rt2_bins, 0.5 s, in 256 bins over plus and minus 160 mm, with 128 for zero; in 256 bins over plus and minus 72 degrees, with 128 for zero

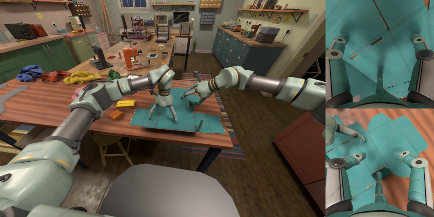R 628 -62 89, 33 60 -73, 58 -74 -34, 67, tips 0 -44 147, 38 22 147, -33 16 146. L 542 67 14, 0 0 -100, 100 -5 0, 142, tips 0 82 146, 71 -41 146, -71 -41 146. Base. Camera 107 11 467, 73 11 -68, 14 -99 0

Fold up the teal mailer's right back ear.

0 129 148 101 121 132 127 121 128 128 128 128 128 128 125 131 128 128 128 128 128 128 128 17 128 128 128 128 128 129 128 129 129 128 128 128
